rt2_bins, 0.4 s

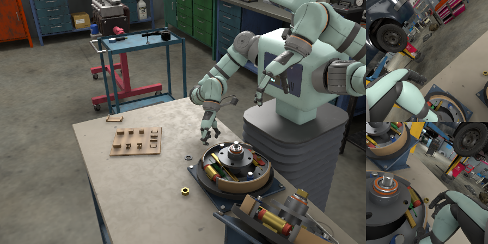R 418 -1 124, -8 25 -97, 95 32 0, 29, tips 13 11 91, 13 68 92, 5 37 62. L 444 280 434, 1 0 -100, -100 0 0, 81, tips 13 10 103, 18 -89 104, 3 -90 105. Base. Camera 1031 804 814, -45 -73 -51, -84 54 -3

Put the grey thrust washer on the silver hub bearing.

0 146 73 92 96 117 120 168 128 128 128 128 128 128 128 128 128 128 128 128 128 128 128 0 128 128 128 128 128 128 128 128 128 128 128 128
